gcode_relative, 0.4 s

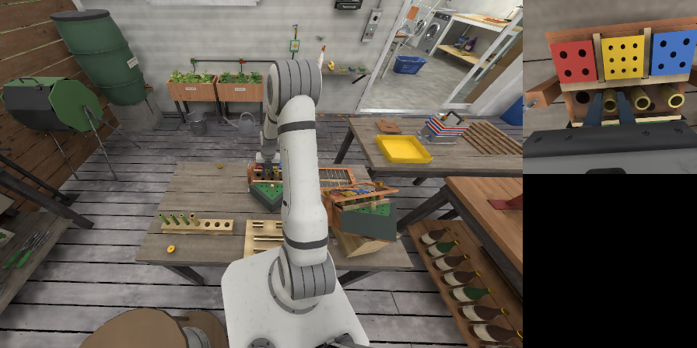R 547 -75 111, 0 0 -100, -32 -95 0, 21. Base. Head -17 50. Camera -3 127 789, 62 -19 -76, -29 -96 0

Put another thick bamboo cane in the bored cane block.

G91 G1 X0.0 Y0.0 Z0.0 A0.0 B0.0 C0.0 S35.9
